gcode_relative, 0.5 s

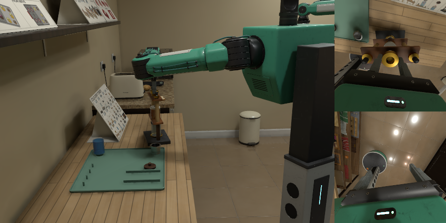R 375 -445 1349, 0 0 -100, 0 -100 0, 110. L 681 339 1143, 0 0 -100, 90 -45 0, 47. Camera -974 1066 1555, 86 -42 -29, -44 -90 -3

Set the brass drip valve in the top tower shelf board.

T2 G91 G1 X-0.2 Y0.4 Z-10.9 A0.0 B0.0 C0.0 S40.3
